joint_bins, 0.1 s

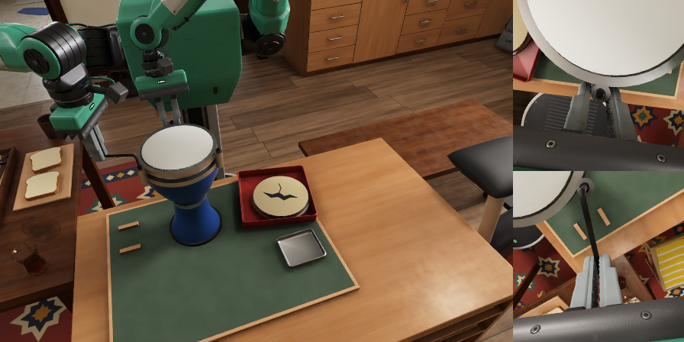R joints 124 45 -105 109 -65 91 -12, 518 -191 321, 1 0 -100, 96 -29 1, 4. L joints 150 -1 -115 120 -60 54 -75, 386 -49 271, 34 3 -94, 7 -100 -1, 18. Torso joints 563. Base. Camera 1113 7 753, -72 14 -68, 23 97 -4

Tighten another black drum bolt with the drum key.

128 128 128 128 128 128 128 0 128 128 128 128 128 128 128 0 128 128 128 128
